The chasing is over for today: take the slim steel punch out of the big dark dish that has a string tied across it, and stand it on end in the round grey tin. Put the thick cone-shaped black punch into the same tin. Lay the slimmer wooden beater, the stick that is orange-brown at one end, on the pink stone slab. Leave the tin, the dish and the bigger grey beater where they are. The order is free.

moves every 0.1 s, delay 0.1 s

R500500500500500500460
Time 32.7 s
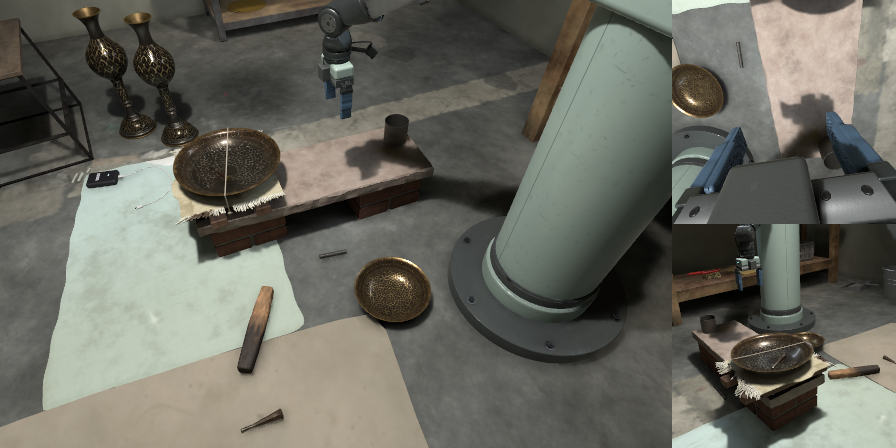C548 R494651491500600500462500592094e512581480

R491502500500501500460
R478506499500502500460
R460511499500508500500
R446515498500516500460
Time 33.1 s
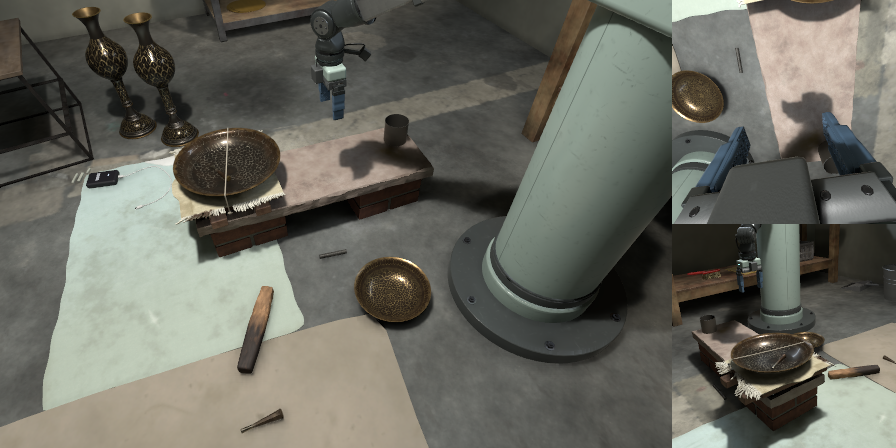C548 R485653491500600500467500594077e504584480

R438517498500522500460
R434518497500525500460
R435518497500526501463
R434518497500527501500
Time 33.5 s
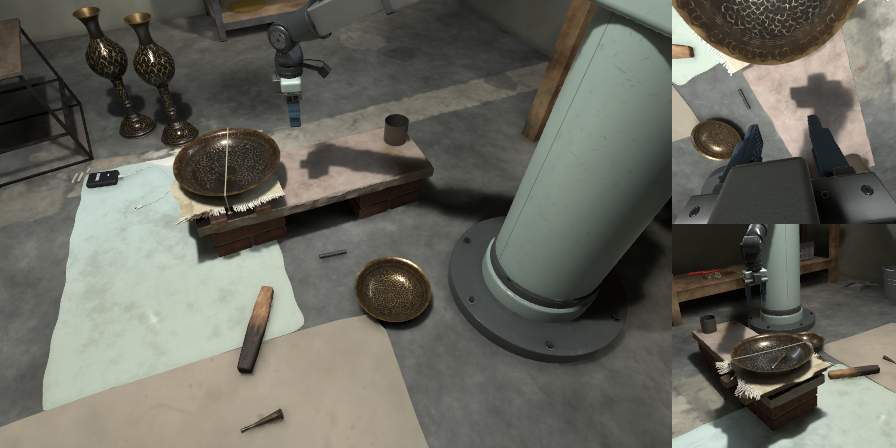C548 R461660489500600500496500600052e484589480

R435517497500527500500
R435518498500527500500
R435519497500527501500
R436518498500526501500
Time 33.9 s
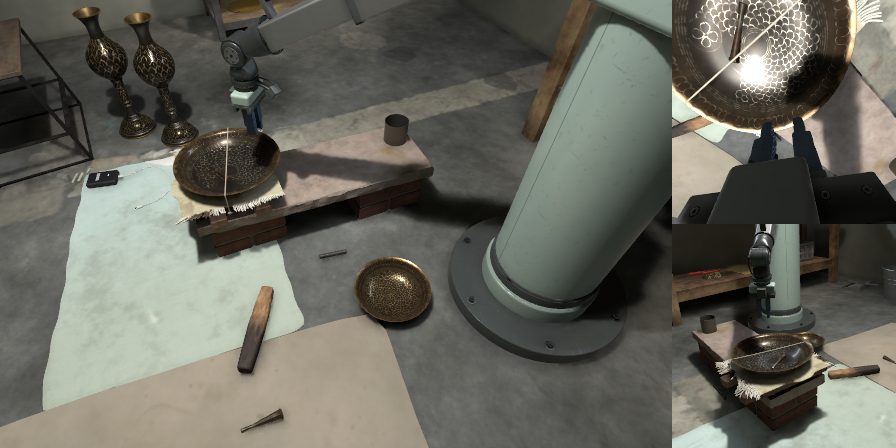C548 R433667488501600501535499594022e457598480

R437520497499525500500
R438525498499524500500
R453528498500518501500
R473530498500510501500
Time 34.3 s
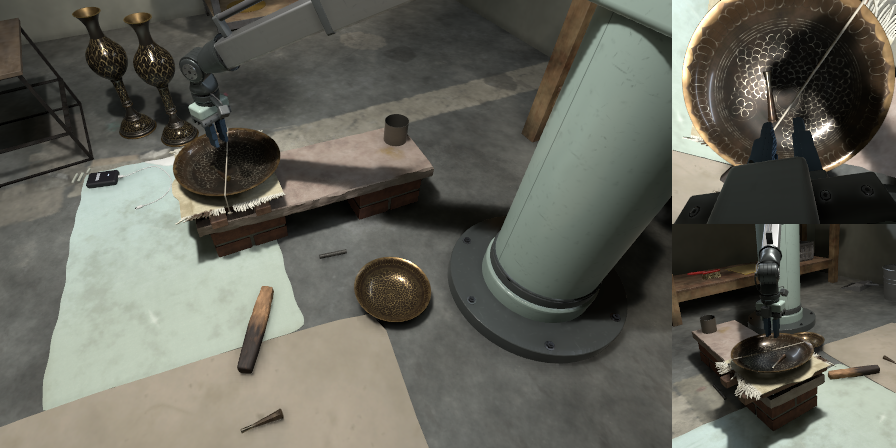C548 R405679487500600500567500574022e426610480

R489522500
R497510500
R500502500
hold
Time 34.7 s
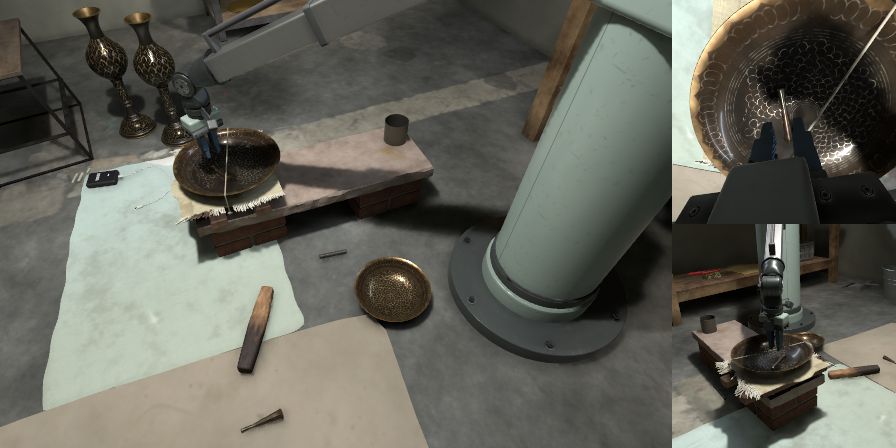C548 R402684486500600500570500572022e423616480

hold
R500506500
R500516499
R500525499500501500500
R500530499
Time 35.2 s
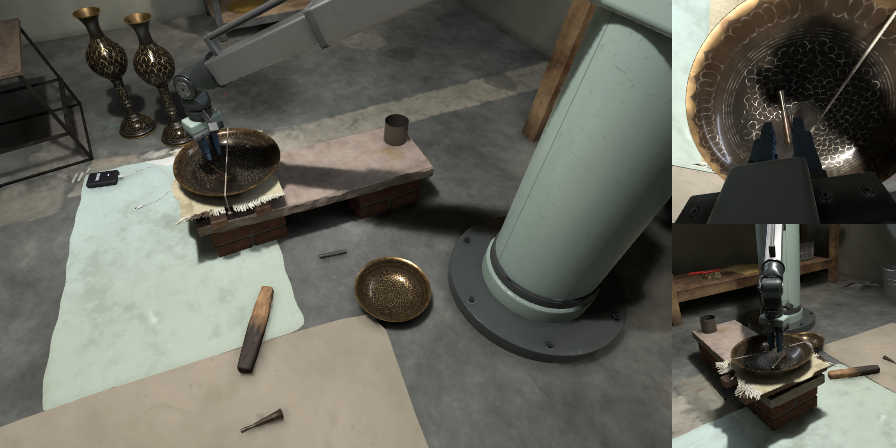C548 R402689486500600500570500572022e423621480

R500527500
R500520500
R500514500
R500510500500500500478
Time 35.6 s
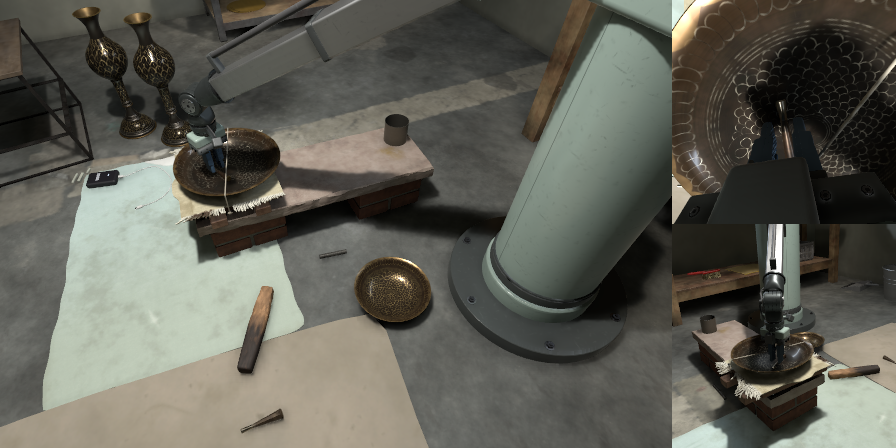C548 R402698486500600500570500571022e423629480

R500507500
hold
hold
hold
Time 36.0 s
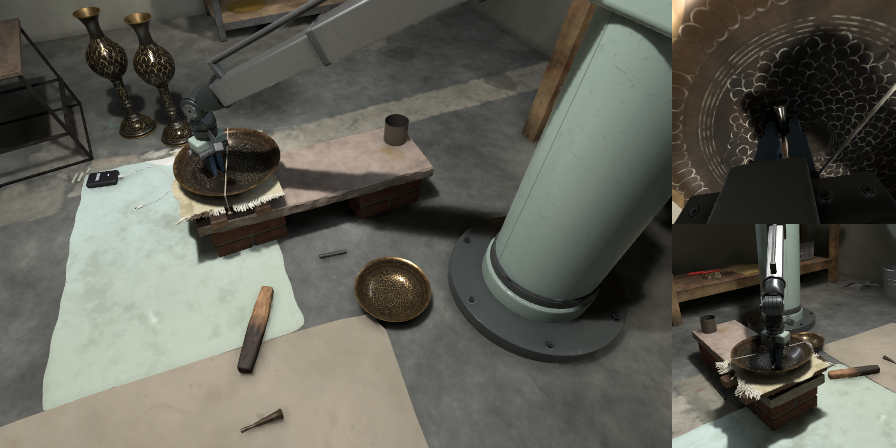C548 R402701486500600500570500571011e423631480

hold
hold
R499499501501504500500
R497498503501510500500
R496497504501514500500
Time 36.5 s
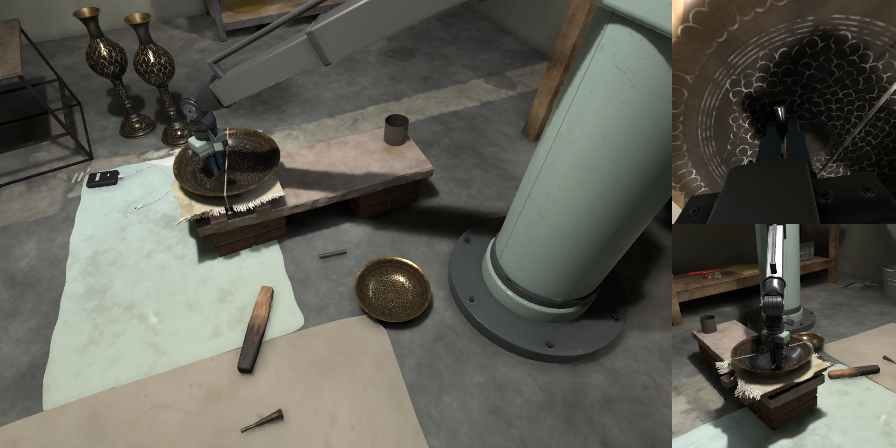C548 R402701486500600500573500568010e422631480

R497497504500515500500
R497498504500515500500
R497498504501515500500
R497499504501515501500
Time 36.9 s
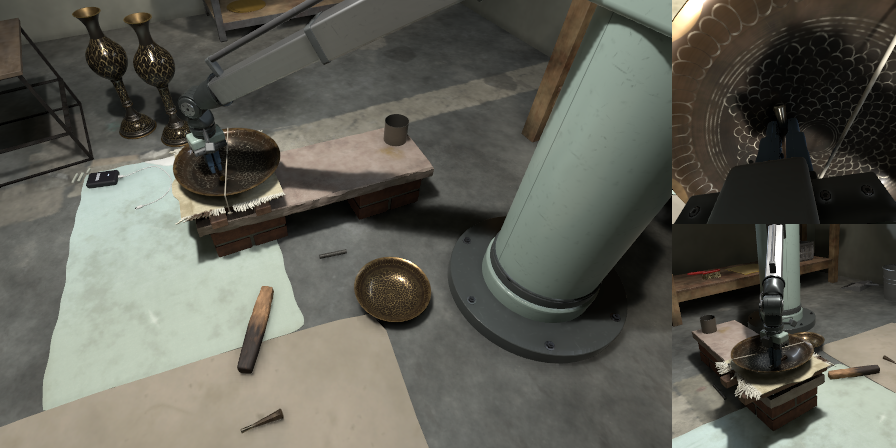C548 R400700488500600501586500551010e421630481

R496500504501516501500
R496501505501515500500
R496501505501515500518
R497501503500511501500
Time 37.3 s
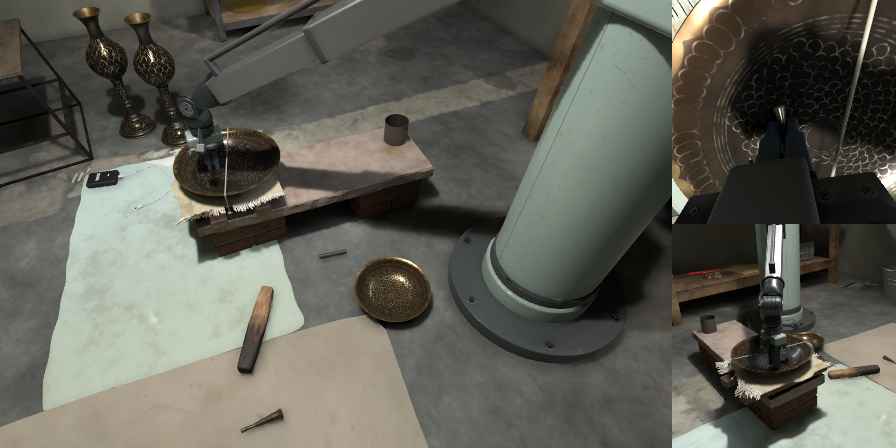C548 R399701490500600503595499530010e419631482

hold
R500500500
hold
hold
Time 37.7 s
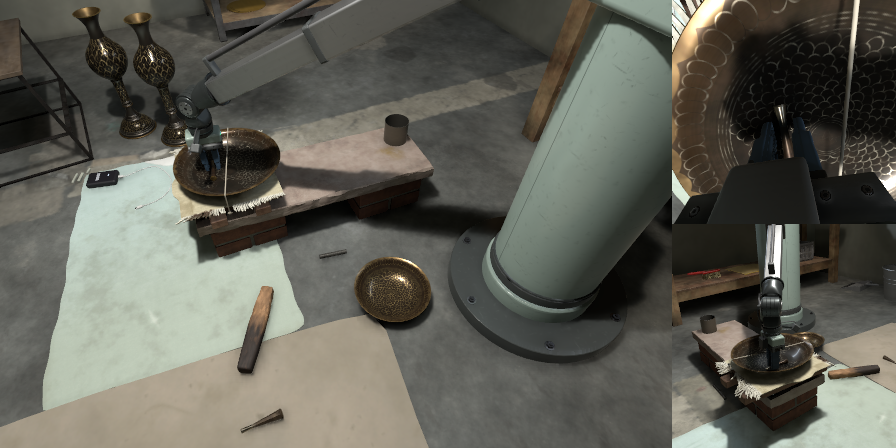C548 R398701491499600503597500523028e419631482

hold
R501500496504500502500
R502500489509501507500
R504499483515501509500
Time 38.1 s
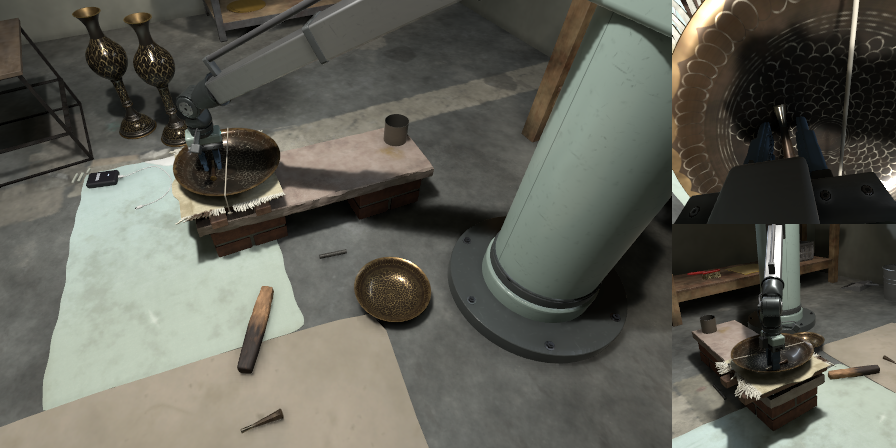C548 R398701489497600506597502523028e422631477

R506497478522501508500
R506497478523501507500
R504497481520501507472
R502499487514501505500
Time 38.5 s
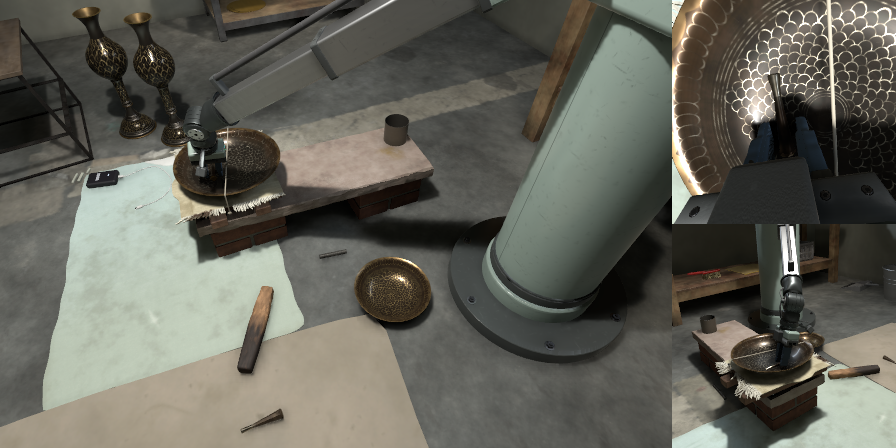C548 R401700481485593535597507523028e431634454

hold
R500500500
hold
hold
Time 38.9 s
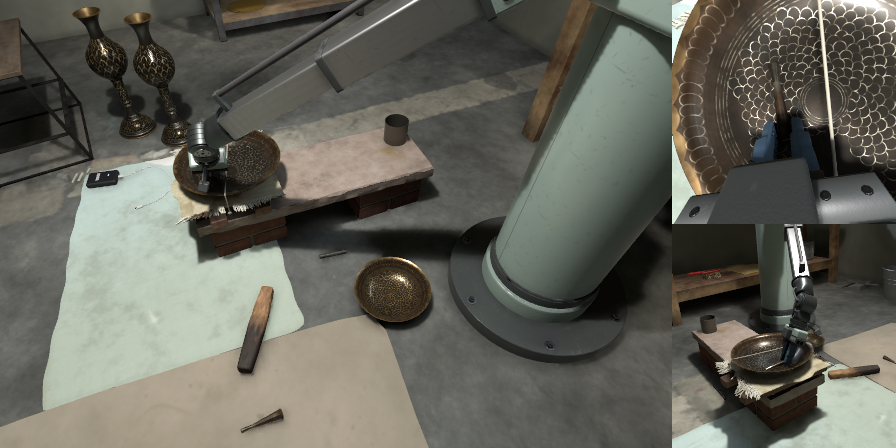C548 R401700479483589543597508523018e432635450

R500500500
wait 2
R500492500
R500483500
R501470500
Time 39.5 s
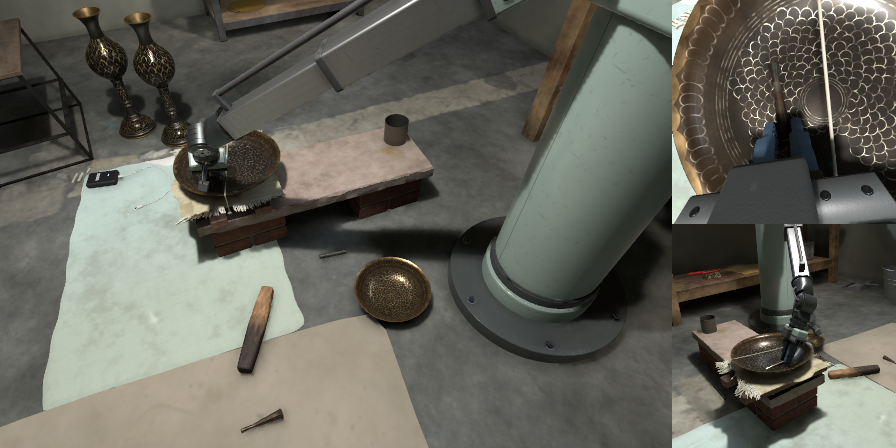C548 R401699479483589543597508523017e432634450

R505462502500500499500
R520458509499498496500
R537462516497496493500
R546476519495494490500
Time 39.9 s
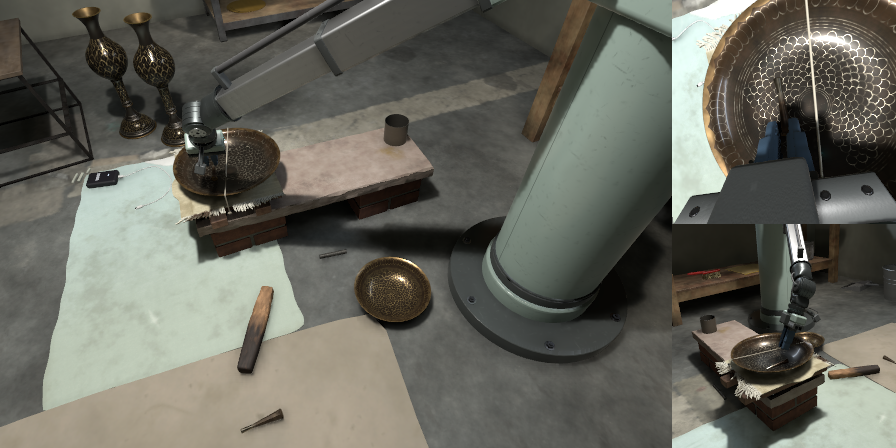C548 R404684480485589542597506524007e435620452

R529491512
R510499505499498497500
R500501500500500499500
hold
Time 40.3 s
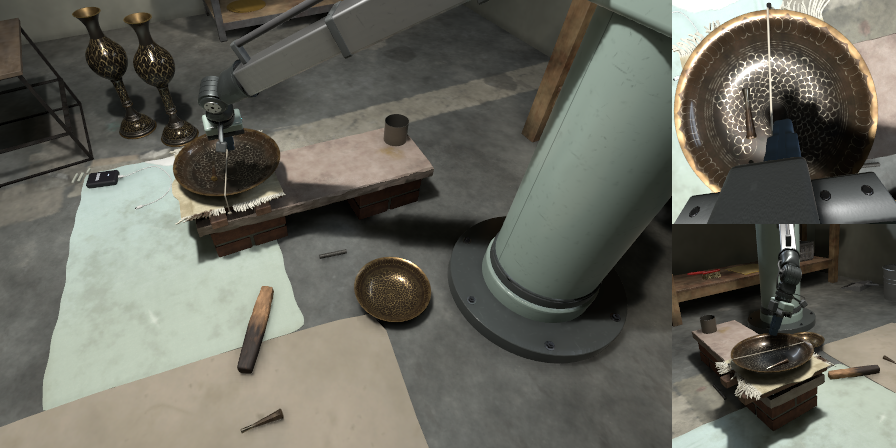C548 R417677486491592537596498529000e443612459

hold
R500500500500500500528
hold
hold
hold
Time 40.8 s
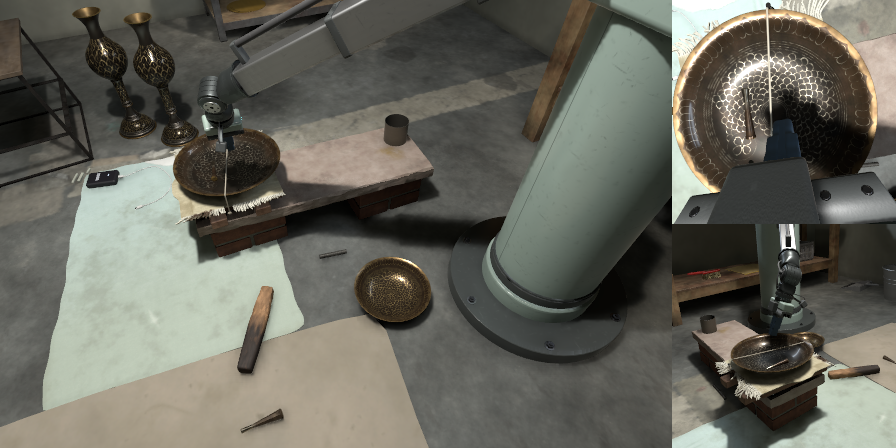C548 R417678486491592537596497529000e443612459

hold
hold
hold
hold
